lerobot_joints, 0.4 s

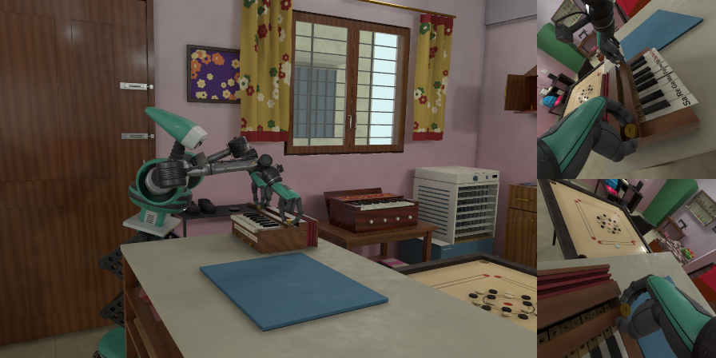R joints 138 66 -115 93 75 -71 51, 616 -400 117, -2 0 -100, 91 -40 -2, 27, tips 15 26 124, 24 67 125, 6 68 126, -9 40 60, -21 40 53. L joints 130 11 -99 94 93 -54 38, 490 -160 120, 0 0 -100, -64 76 0, 30, tips 15 -25 124, 24 -70 126, 6 -70 125, -10 -41 63, -21 -39 57. Torso joints 146. Base. Camera 622 -1917 466, -6 99 -13, 100 6 2
{"right_j1.pos": 138.2, "right_j2.pos": 66.5, "right_j3.pos": -115.4, "right_j4.pos": 92.8, "right_j5.pos": 75.2, "right_j6.pos": -71.4, "right_j7.pos": 51.1, "right_grip.pos": 28, "right_thumb_x.pos": 15.4, "right_thumb_y.pos": 25.7, "right_thumb_z.pos": 124.3, "right_index_x.pos": 23.9, "right_index_y.pos": 67.5, "right_index_z.pos": 125.1, "right_middle_x.pos": 6.1, "right_middle_y.pos": 68.4, "right_middle_z.pos": 125.6, "right_ring_x.pos": -9.5, "right_ring_y.pos": 40.3, "right_ring_z.pos": 59.5, "right_little_x.pos": -21.3, "right_little_y.pos": 40.2, "right_little_z.pos": 53.0, "left_j1.pos": 130.2, "left_j2.pos": 10.7, "left_j3.pos": -99.0, "left_j4.pos": 93.6, "left_j5.pos": 92.5, "left_j6.pos": -53.9, "left_j7.pos": 38.0, "left_grip.pos": 32, "left_thumb_x.pos": 14.7, "left_thumb_y.pos": -24.6, "left_thumb_z.pos": 123.9, "left_index_x.pos": 23.6, "left_index_y.pos": -69.9, "left_index_z.pos": 125.7, "left_middle_x.pos": 6.5, "left_middle_y.pos": -70.1, "left_middle_z.pos": 125.0, "left_ring_x.pos": -10.0, "left_ring_y.pos": -40.5, "left_ring_z.pos": 62.7, "left_little_x.pos": -21.0, "left_little_y.pos": -38.5, "left_little_z.pos": 56.5, "t1.pos": 145.8, "forward.pos": 0.0, "left.pos": 0.0, "turn_left.pos": 0.0}

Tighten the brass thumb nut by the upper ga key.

{"right_j1.pos": 132.1, "right_j2.pos": 69.0, "right_j3.pos": -108.9, "right_j4.pos": 79.9, "right_j5.pos": 107.3, "right_j6.pos": -62.9, "right_j7.pos": -15.1, "right_grip.pos": 30, "right_thumb_x.pos": 15.4, "right_thumb_y.pos": 24.7, "right_thumb_z.pos": 124.3, "right_index_x.pos": 23.8, "right_index_y.pos": 67.9, "right_index_z.pos": 125.1, "right_middle_x.pos": 6.1, "right_middle_y.pos": 68.2, "right_middle_z.pos": 125.6, "right_ring_x.pos": -9.4, "right_ring_y.pos": 39.2, "right_ring_z.pos": 64.2, "right_little_x.pos": -20.9, "right_little_y.pos": 39.3, "right_little_z.pos": 58.5, "left_j1.pos": 140.2, "left_j2.pos": -2.3, "left_j3.pos": -104.7, "left_j4.pos": 90.2, "left_j5.pos": 87.3, "left_j6.pos": -72.4, "left_j7.pos": 89.4, "left_grip.pos": 31, "left_thumb_x.pos": 14.6, "left_thumb_y.pos": -24.8, "left_thumb_z.pos": 123.9, "left_index_x.pos": 23.5, "left_index_y.pos": -69.5, "left_index_z.pos": 125.7, "left_middle_x.pos": 6.5, "left_middle_y.pos": -69.8, "left_middle_z.pos": 124.8, "left_ring_x.pos": -9.5, "left_ring_y.pos": -40.4, "left_ring_z.pos": 65.2, "left_little_x.pos": -21.3, "left_little_y.pos": -38.4, "left_little_z.pos": 59.2, "t1.pos": 145.7, "forward.pos": 0.0, "left.pos": 0.0, "turn_left.pos": 0.0}
